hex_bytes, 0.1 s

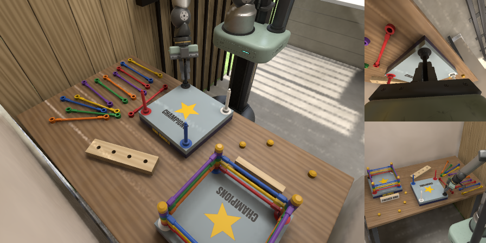R 2 553 748, 7 88 -47, 99 -1 13, 11. Base. Camera 654, -2 74 67, 100 2 0

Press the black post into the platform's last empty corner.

80E7FE81B800800800FFF800800800
